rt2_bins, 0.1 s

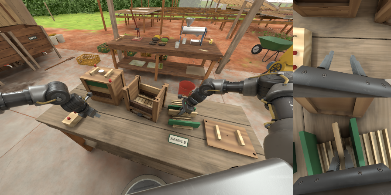R 525 -347 864, 11 32 -94, 95 -31 1, 15. L 577 258 928, 33 -12 -94, -59 -80 -11, 52. Base. Head -11 45. Camera 130 -15 1480, 69 -13 -71, -18 -98 0

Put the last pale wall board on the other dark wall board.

0 128 128 128 128 128 128 255 128 128 128 128 128 128 135 128 128 128 128 128
